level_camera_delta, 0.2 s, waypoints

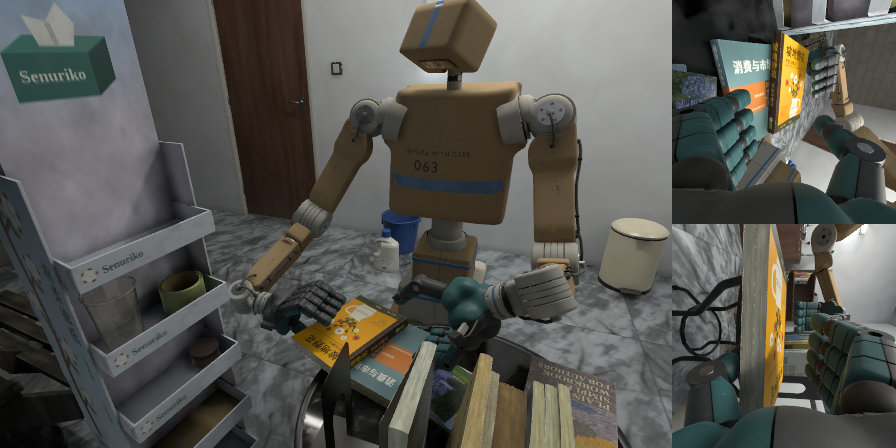R -50 593 740, 91 7 -42, 6 -100 -4, 72, tips 0 -51 181, 43 47 184, 14 47 184, -14 47 184, -43 47 184. L 144 509 629, -64 58 50, -46 -81 36, 90, tips 0 59 181, 43 -56 184, 14 -56 184, -14 -56 184, -43 -56 184. Camera 1278, -2 40 92, 100 6 0

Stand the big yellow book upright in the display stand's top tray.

R500500500500500500496t500503500i500501500m500501500r500501500l500501500 L499500500500500500501t500501500i500500499m500500501r500500500l500500500
